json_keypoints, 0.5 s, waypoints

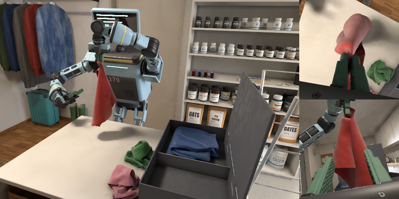R 434 -143 1054, 10 83 55, 99 -13 1, 51. L 462 52 1255, -11 -5 -99, -23 97 -3, 6. Base. Camera 1453 667 1467, -90 -28 -35, -31 95 4
{"right": {"points": [421.6, -242.9, 988.0, 398.8, -138.8, 1053.6, 468.9, -148.0, 1054.4]}, "left": {"points": [475.1, 58.5, 1373.9, 459.4, 65.0, 1254.4, 465.4, 39.2, 1255.1]}, "base": [0.0, 0.0, 0.000]}

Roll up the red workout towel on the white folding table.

{"right": {"points": [422.3, -245.4, 990.2, 397.3, -140.6, 1055.0, 471.4, -150.1, 1055.9]}, "left": {"points": [476.3, 52.5, 1374.0, 465.2, 63.7, 1254.4, 462.4, 39.5, 1254.9]}}
